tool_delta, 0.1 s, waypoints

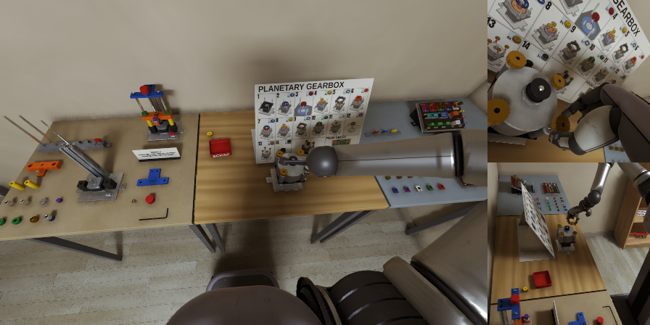R 204 531 332, 0 100 0, 42 0 91, 12, tips 11 22 105, 13 55 105, 5 37 55, -9 35 49. Base. Camera 669, 0 83 55, 100 0 0

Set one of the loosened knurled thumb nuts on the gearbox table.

R500499491500500500488t500506499i500496499m500500501r500500501 B500500500
